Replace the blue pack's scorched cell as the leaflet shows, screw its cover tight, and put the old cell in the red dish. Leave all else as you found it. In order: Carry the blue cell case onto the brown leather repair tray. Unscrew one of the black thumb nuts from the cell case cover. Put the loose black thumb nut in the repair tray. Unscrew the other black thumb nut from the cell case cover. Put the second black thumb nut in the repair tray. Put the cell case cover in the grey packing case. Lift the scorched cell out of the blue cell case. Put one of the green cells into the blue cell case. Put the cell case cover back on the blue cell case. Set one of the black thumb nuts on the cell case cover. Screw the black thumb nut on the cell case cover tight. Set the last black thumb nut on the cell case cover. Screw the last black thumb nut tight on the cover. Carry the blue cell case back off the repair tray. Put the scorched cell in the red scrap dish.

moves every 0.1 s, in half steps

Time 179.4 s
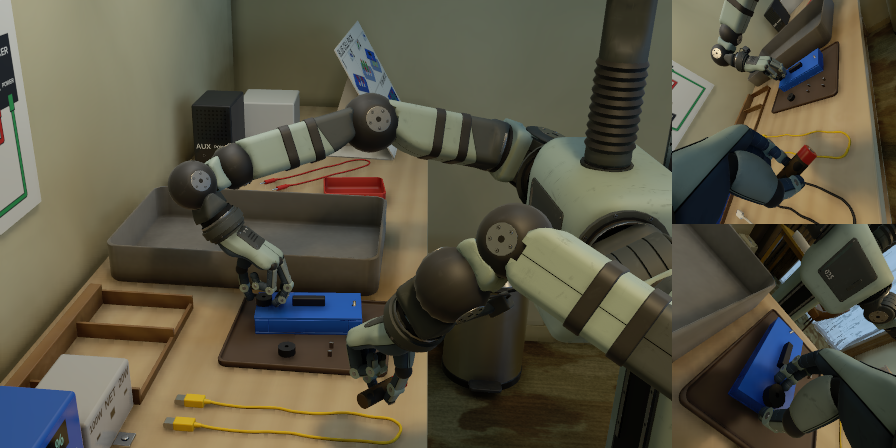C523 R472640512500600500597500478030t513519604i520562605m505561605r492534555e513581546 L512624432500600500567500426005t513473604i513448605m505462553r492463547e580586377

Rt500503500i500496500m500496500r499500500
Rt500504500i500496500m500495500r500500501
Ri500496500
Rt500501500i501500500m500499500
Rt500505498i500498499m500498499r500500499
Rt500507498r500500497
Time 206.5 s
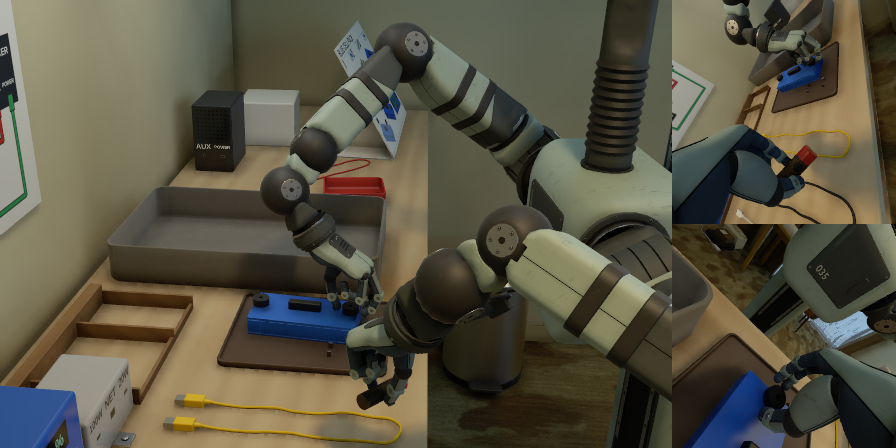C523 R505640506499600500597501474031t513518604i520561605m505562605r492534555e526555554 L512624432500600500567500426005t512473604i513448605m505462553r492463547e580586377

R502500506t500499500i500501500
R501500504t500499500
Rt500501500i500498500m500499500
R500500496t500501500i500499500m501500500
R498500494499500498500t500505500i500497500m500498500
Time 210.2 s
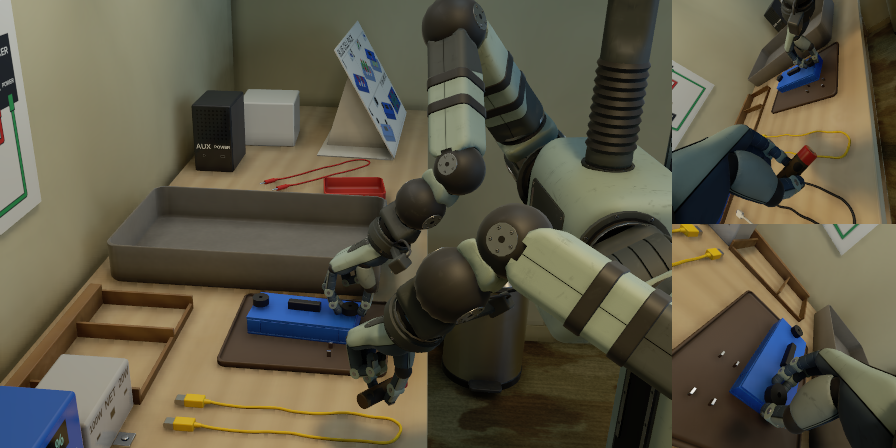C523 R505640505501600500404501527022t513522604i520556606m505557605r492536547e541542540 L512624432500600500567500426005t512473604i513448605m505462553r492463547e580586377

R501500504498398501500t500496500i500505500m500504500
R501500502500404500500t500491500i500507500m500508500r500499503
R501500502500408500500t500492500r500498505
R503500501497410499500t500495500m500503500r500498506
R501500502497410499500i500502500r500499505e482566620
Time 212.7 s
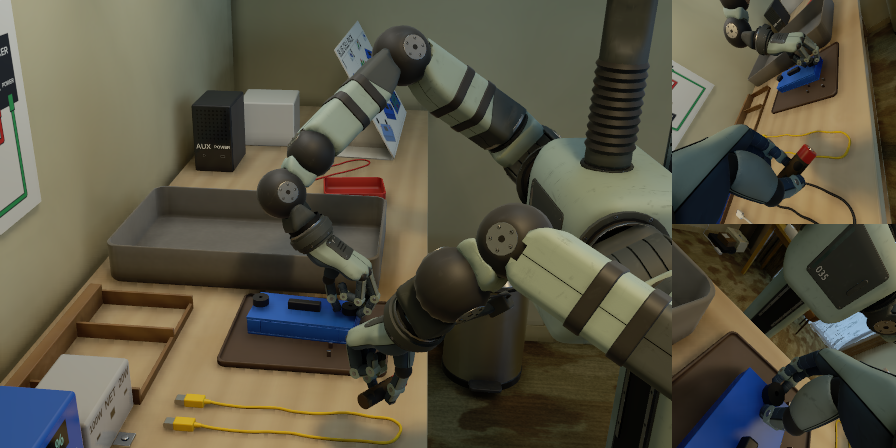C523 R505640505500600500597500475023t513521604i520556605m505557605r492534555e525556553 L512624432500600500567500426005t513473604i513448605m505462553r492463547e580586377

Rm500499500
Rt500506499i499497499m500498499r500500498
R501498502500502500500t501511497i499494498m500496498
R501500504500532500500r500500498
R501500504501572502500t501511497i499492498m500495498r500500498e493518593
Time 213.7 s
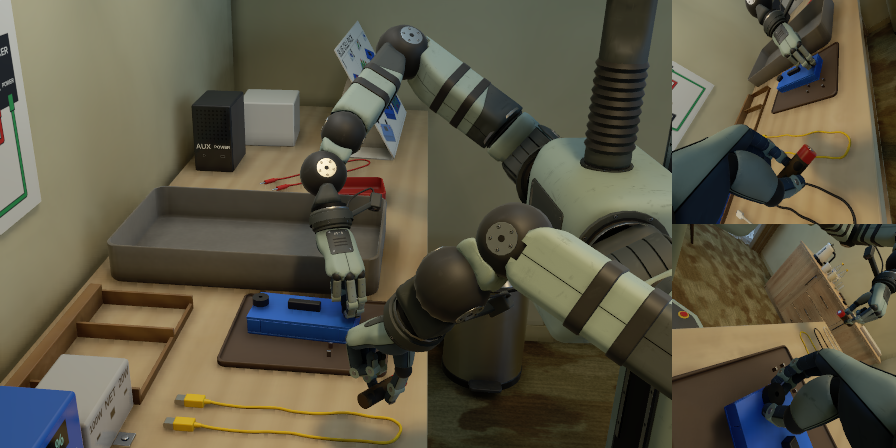C523 R504640506500600501517500401018t512524604i520554605m506554604r492534550e528561584 L512624432500600500567500426005t513473604i513448605m505462553r492463547e580586377

R505502502501602502500t503509497i499495498m500497499r500500498
R504502500501602502500t503508498r500501498
R504502500500600500500i499495499e510472481
R504500500500596500500t503511497i499494499m499496499r500501499
R504500500502592499500t503513497i499493499r500501499
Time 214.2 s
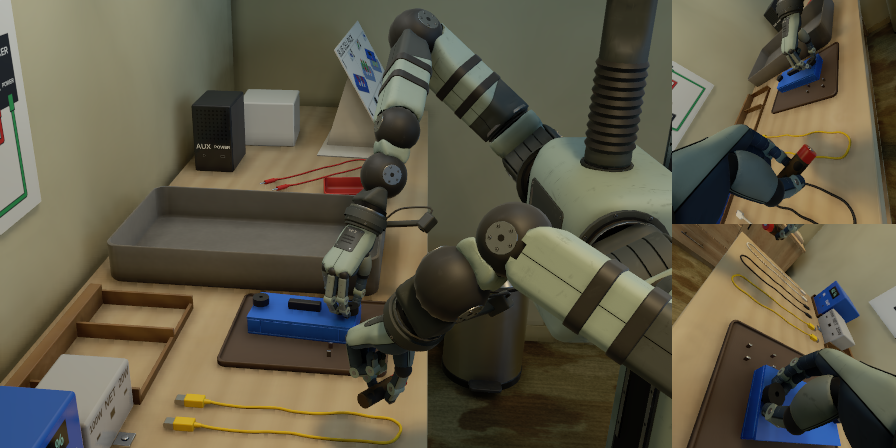C523 R505640506501600500430500429018t512523604i520555605m505554604r492535548e533554584 L512624432500600500567500426005t513473604i513448605m505462553r492463547e580586377

R504502500503590501500i499493498
R506500500503590501500m500496499
R504500500503590501500t503510497i499494498m500497499e522462361
R502500499501596502500t503508498
R502500499501602502500t503507499i499495499m500498500 Lt500484495
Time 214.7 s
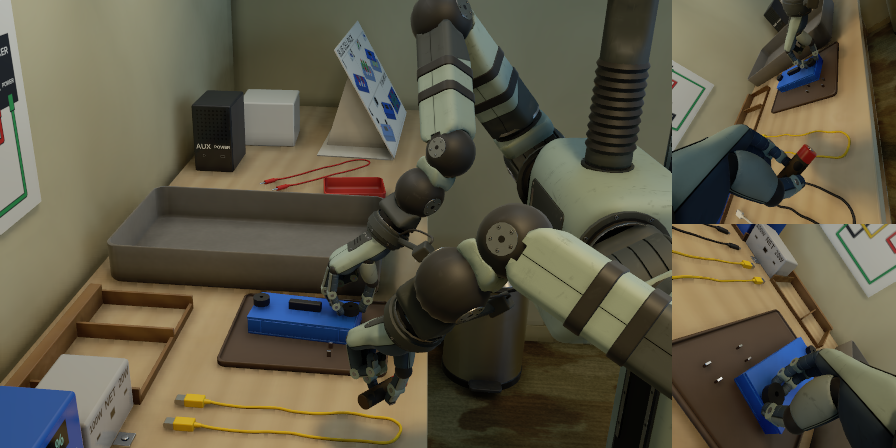C523 R505640506500600499400500508018t513523604i520555605m505553605r492536547e539542550 L512624432500600500567500426005t513473604i513448605m505462553r492463547e580586377

R504500500503604501500
R504500500500594500500t502505499i500497499m500499500
R503500501500558500500t500502499i500499499m500499499
R503500501502514499500t500499500i500500499m500500499
R501500504500460500500e496492527
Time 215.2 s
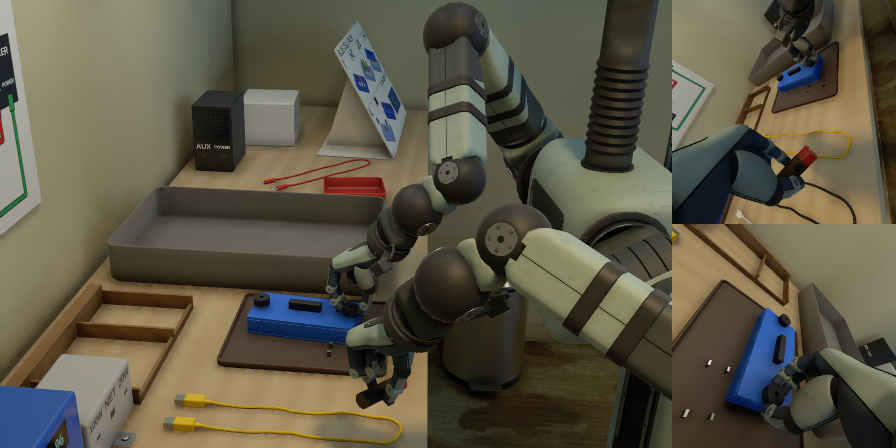C523 R505640505500600500416500554020t512522604i520556605m505554605r492536547e542544532 L512624432500600500567500426005t512473604i513448605m505462553r492463547e579586377

R501500504500416500500t500499500i500501500m500501500
R501500504500400500500m500502500
R501500504499398498500t500497499i500504500m500504500e477502618
R501500502499402498500t500494500i500508500m500508500r500499503
R501500502498408501500t500493500i499509500m500508501r500499504
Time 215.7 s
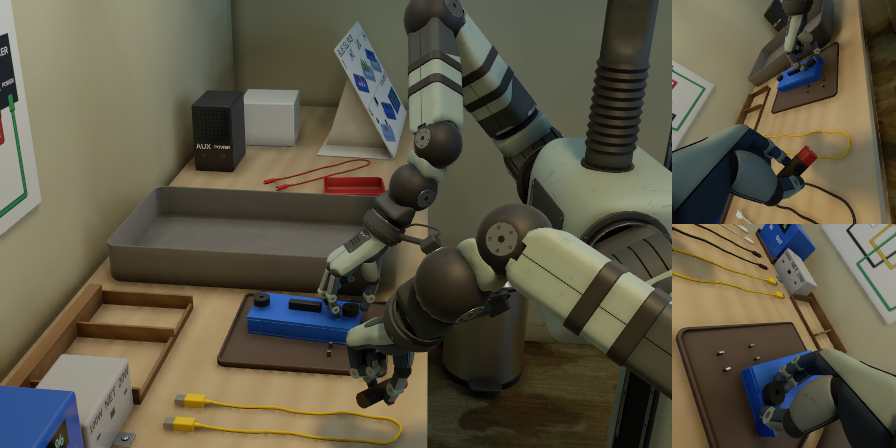C523 R505640506501600500406501466030t512518604i520562605m505560605r492535548e537543559 L512624432500600500567500426005t512473604i513448605m505462553r492463547e580586377

R503500501498410501500i500505500r500499504
R503500501500410500500m500503500r500499505
R501498502500406500500i500499500r500499504e486564597
R501498502500402500500r500499503
R501500502498398501500r500500502 Lt503484494
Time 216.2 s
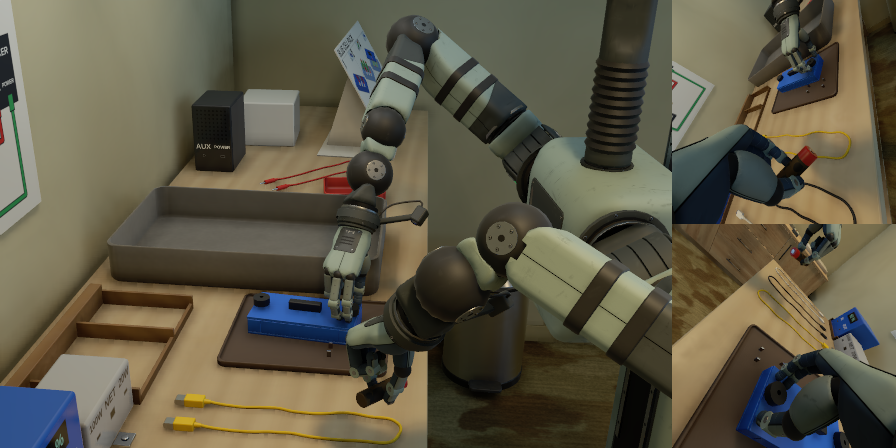C523 R505640506500600501467501406038t512514604i520565605m505564605r492534555e532557588 L512624432500600500567500426005t512473604i513448605m505462553r492463547e580586377

R501500502498396501500r500500501
R501498502500396500500
R501498502500396500500
R500498500500398500500
R502498499499398498500
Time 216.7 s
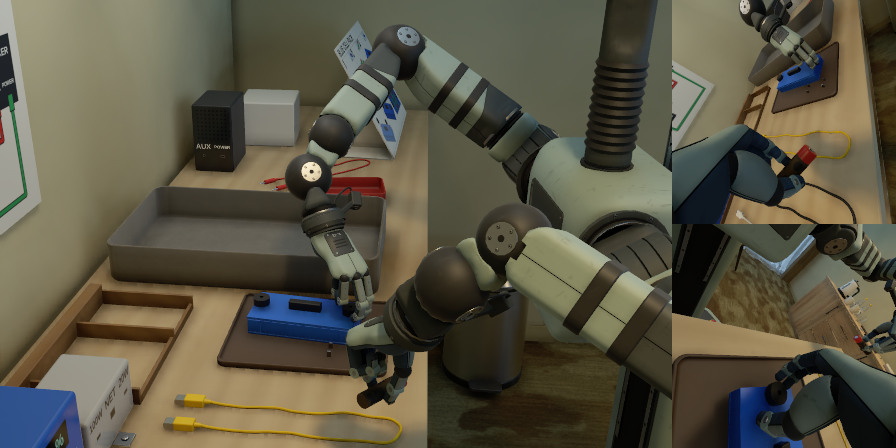C523 R504640506500600501561501421038t512514604i520565605m505564605r492534555e526560578 L512624432500600500567500426005t513472604i513448605m505462553r492463547e580586377

R503498501499398498500t500503500i500497500m500498500
R503498501500398500500t500504500i500499500m500499500
R503496501500422500500t500501500
R503498501500464500500t500501500i500499500
Rt501506499i500496500m500497500r500500499
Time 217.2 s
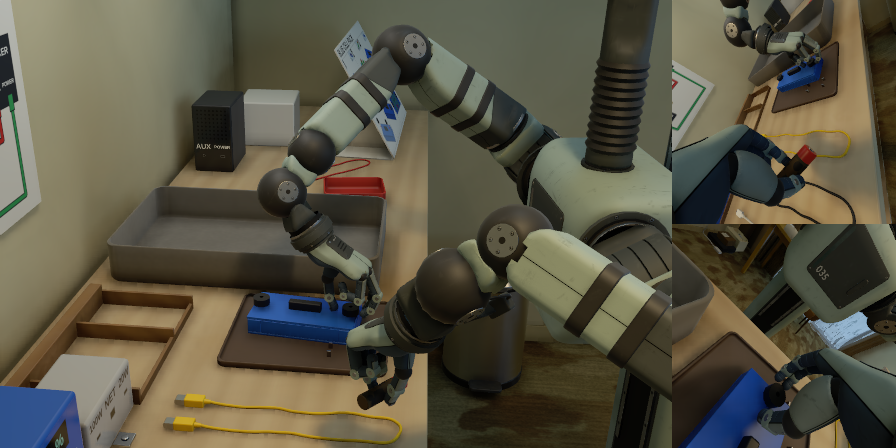C523 R504640505500600500597500474034t513516604i520563605m505563605r492534555e525556553 L512624432500600500567500426005t513472604i513448605m505462553r492463547e580586377

R502500506500500500500t500501500i500500501m501500500r500500501
Rt500505500i500498500m500498500r500500499
R504500499500500500500t500500501i500498500r500500501
R503498497t500501500m500499500
R501498497t500505499i500495499m500497500r500500499
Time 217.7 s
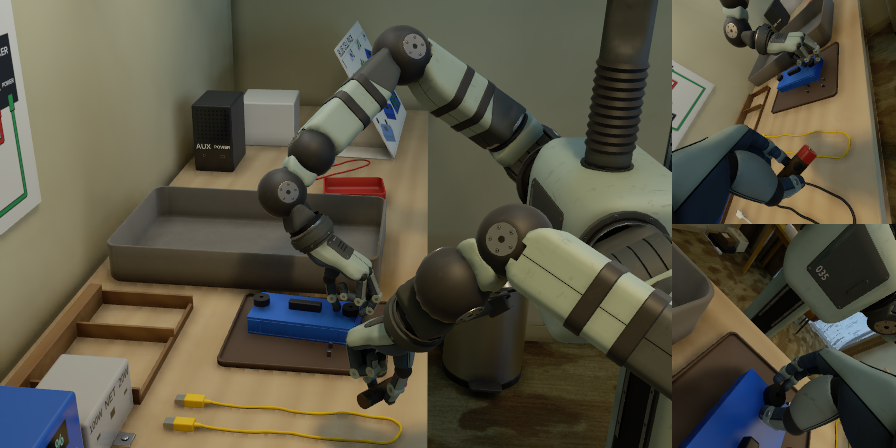C523 R505640505500600500597500474027t513520604i520559605m505561605r492534556e525556553 L512624432500600500567500426005t513472604i513448605m505462553r492463547e580586377

Rt500502500i500498500m500498501r499500500
R503500501t500503500i500496500m500496500r499500500
Ri500501500m500496500r500500501
Rt500503499i500499499m500499499r501500500
Rt500507498i500497499m500498499r501500498
R501500504498524501500t500506498m500499499
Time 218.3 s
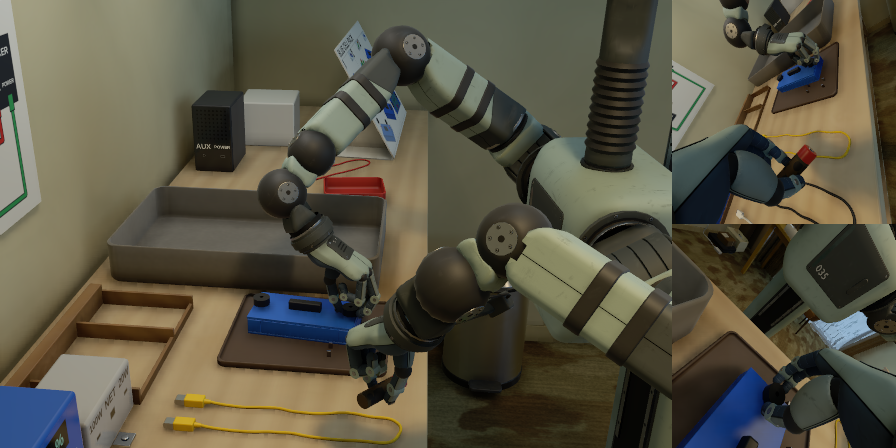C523 R505640505500600500597500474021t513524604i520557605m505557605r492534555e525556553 L512624432500600500567500426005t513472604i513448605m505462553r492463547e580586377

R503500503500564500500m500498500r500500497e492518585
R503500503500592500500t501506499i499496500
R502500506500600500500t502507498i499496499m500498499r500500498
R503500503500602500500t503507499i499495499m500497499r500500498
R503500501501602502500t503508498i499494498m500496498r500500498
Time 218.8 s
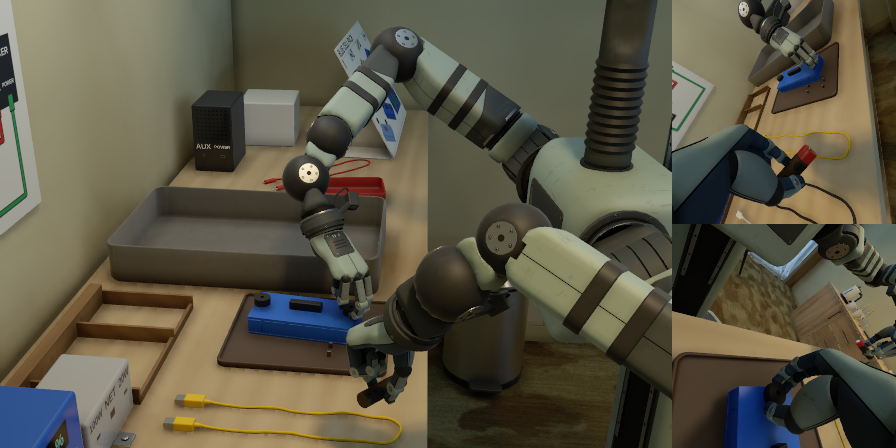C523 R505640505500600500548500412018t511526603i520557605m505556604r492534551e526561579 L512624432500600500567500426005t513472604i513448605m505462553r492463547e580586377

R503500501501600502500t504509498i499494499r500500498
R503500501500602500500t503510497r500500498e523500543
R503500501500602500500t503512497i499493498m500496499r500500498
R503500501500602500500r500501498
R503500501501600502500
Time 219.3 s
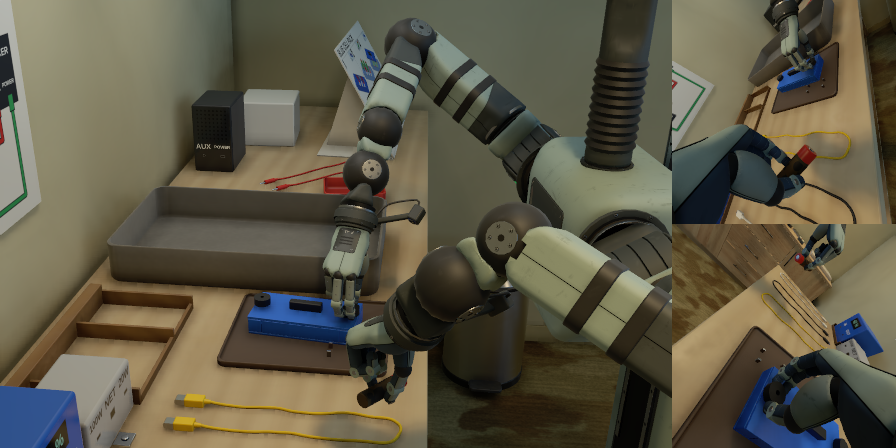C523 R505640506500600500454501411017t512526604i520556605m505555604r492534548e532558587 L512624432500600500567500426005t513472604i513448605m505462553r492463547e580586377

R502500499501594502500
R500500500500590500500e507448395
R500500500500590500500t504511497m500496499r500501499
R501500502500590500500
R501498502501596502500
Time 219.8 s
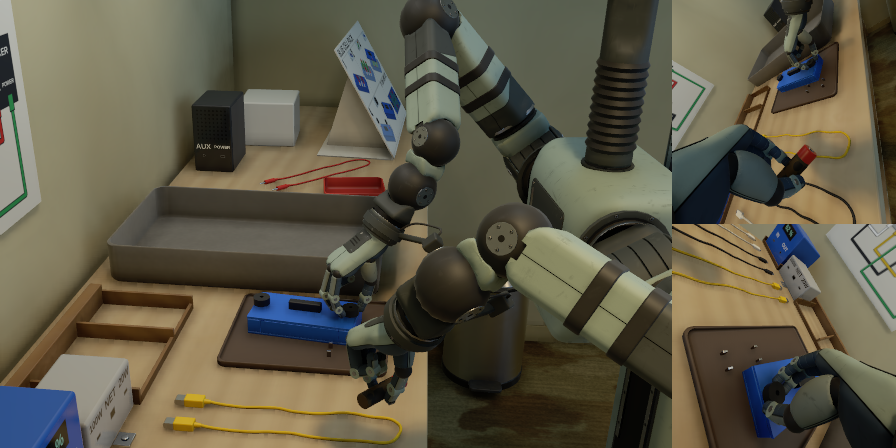C523 R505640505501600500403501477017t513525604i520556605m505554604r492536547e536543558 L512624432500600500567500426005t513472604i513448605m505462553r492463547e580586377

R501498502501602502500e522494374
R502498499501602502500
R504498499498598501500t502510497i499494499m500497499
R504498500498568501500t501504499i500498499m500499499
Rt500499500i500500499m500501500
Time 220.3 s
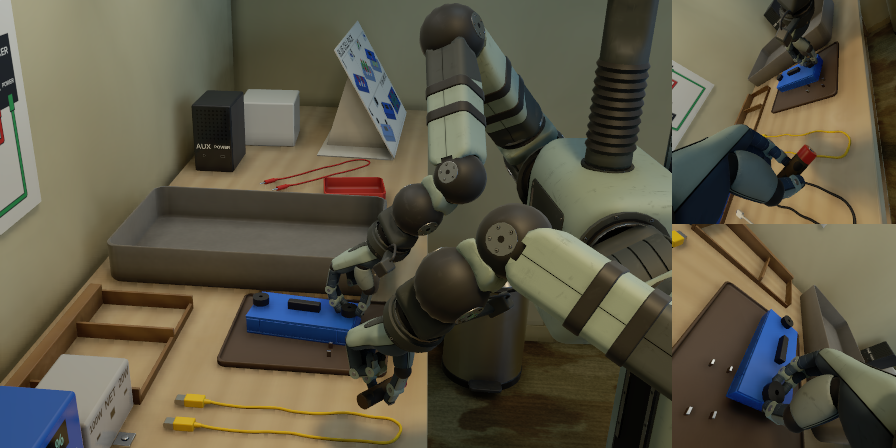C523 R505640505500600500419500559018t513525604i520557605m505555604r492536547e540545532 L512624432500600500567500426005t513472604i513448605m505462553r492463547e579586377

R501498504500468500500i500501500 Lt501485494
R500500504500422500500t500499500m500501500
R500500504500402500500t500499500i500501500m500501500e485486589
R501500502500396500500t500498500i500502500m500503500
R501500502497402499500t499492500i500506500m500507500r500499502
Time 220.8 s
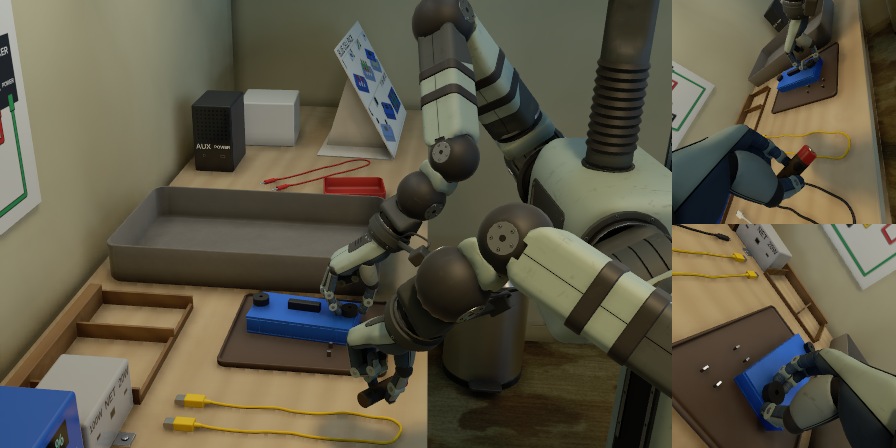C523 R505640505500600501400500496023t513523604i520559605m505557604r492536547e538542550 L512624432500600500567500426005t513473604i513448605m505462553r492463547e580586377

R501500502497408499500t499492500i500507500m500507500r500499504
R501500502500408500500i500504500r500498506
R503500501500408500500r500499505
R503498501500408500500t500498500m500501500r500499504e485566606
R501498502498402501500m500501501r500500503
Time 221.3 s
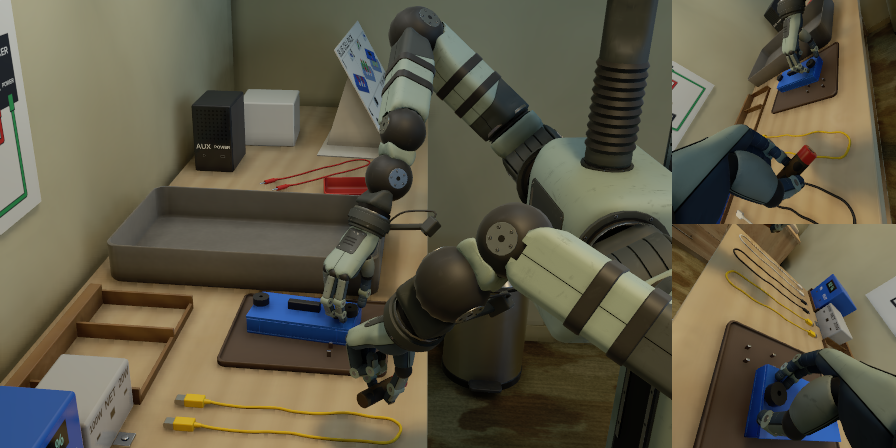C523 R505640505500600501438501421037t512515604i520565605m505564604r492534553e532555583 L512624432500600500567500426005t513473604i513448605m505462553r492463547e580586377

R499500503497398499500
R501500502500396500500
R502498499498396501500
R502498499498396501500
R501498502500396500500
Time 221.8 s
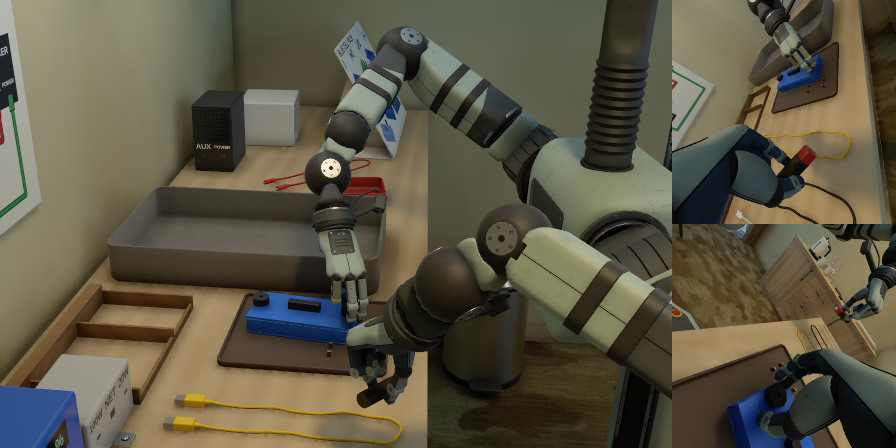C523 R505640505500600500531500405038t512514604i520565605m505565605r492534555e527561583 L512624432500600500567500426005t513473604i513448605m505462553r492463547e580586377

R503498501500398500500
R504498500500398500500t500503501i499498501m500497500
R503498501500398500500t500503500i499500500m500498499
R503498501499414498500t501508499i499497500m500496499r500500499
R503498501499454498500t500501500i500498500m500499500r500500501
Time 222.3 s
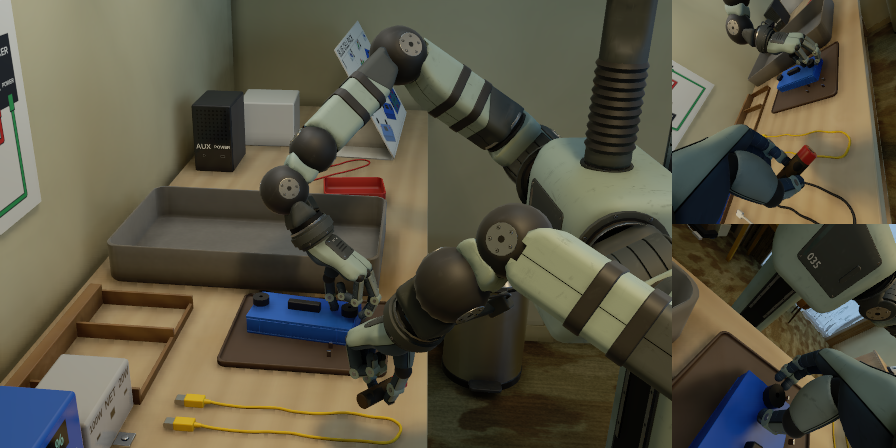C523 R505640505500600500595500469033t513517604i520563605m505562605r492534555e524557556 L512624432500600500567500426005t513473604i513448605m505462553r492463547e580586377

Rt500504500i500497500m500498500r499500500
Rt500498500i500499500m500501500r500500501
hold
R502498499501500502500t500501500i500498500m500498500
Rt500504500m500498500r500500499
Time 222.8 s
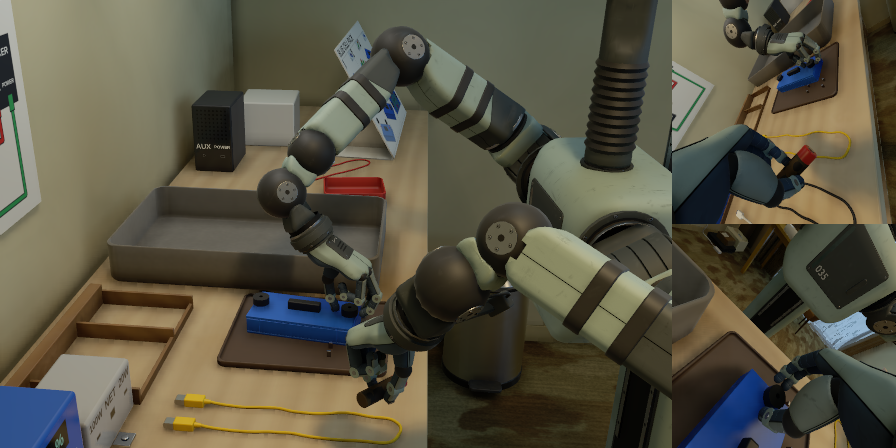C523 R505640505500600500597500474030t513518604i520561605m505561605r492534556e524556553 L512624432500600500567500426005t513473604i513448605m505462553r492463547e580586377

R500500500t500499500i501500500m500500501r500500499
Rt500502500i500498500m500498500
Rt500503500i500495500m500496500
R503498501i500495500m500495500r500500501
Rt500501500i500499500m500499500
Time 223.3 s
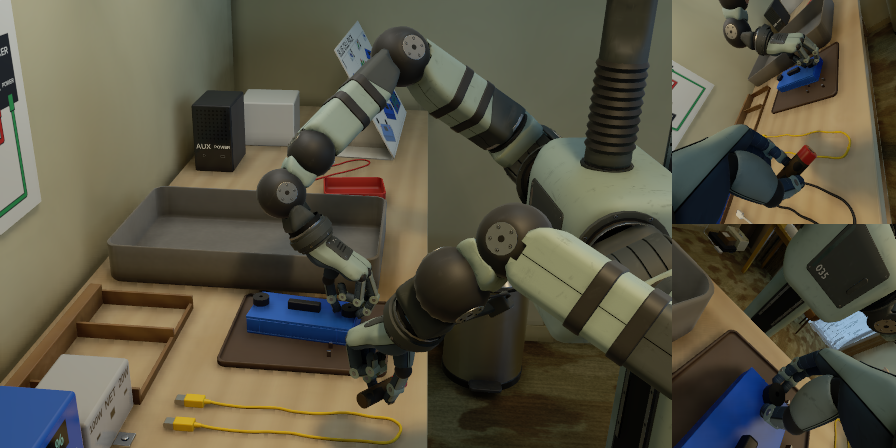C523 R504640505500600500597500475022t513522604i520557605m505557605r492534555e524556553 L512624432500600500567500426005t513473604i513448605m505462553r492463547e580586377

Rt500505499i500498499m500498499r500500499
Rt500507498m500498499r500500497
Rt500505499
R503500501501518502500t500505499i499497500m500498500r500500498
R503500503501560502500t500506499i499496499m500497499r500500498
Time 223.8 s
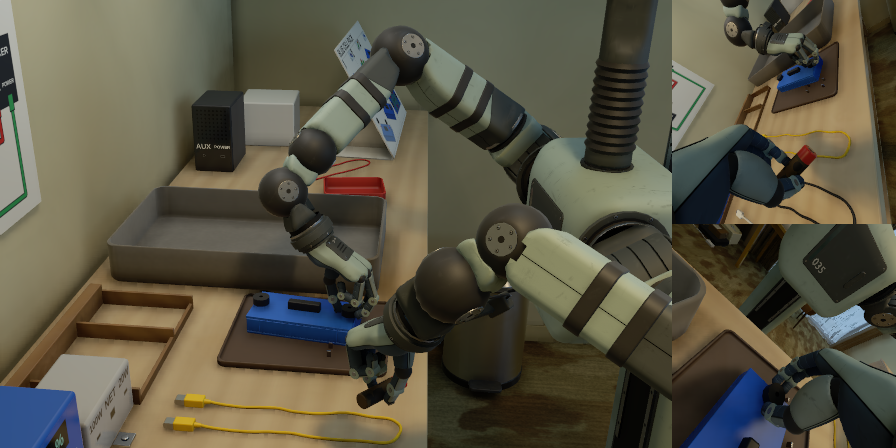C523 R504640504499600501593501463020t513524604i520556605m505556605r492534553e524556555 L512624432500600500567500426005t513473604i513448605m505462553r492463547e580586377

R502500506500594500500t501508498m500496499r500500498e495528615
R500500506500608500500r500500498
R500500506500610500500t502509497i500496499m500495498r500500498
R503500503500610500500t502510497i499495499r500500498
R503500501500610500500t502511497i499494499m499494498r500500498
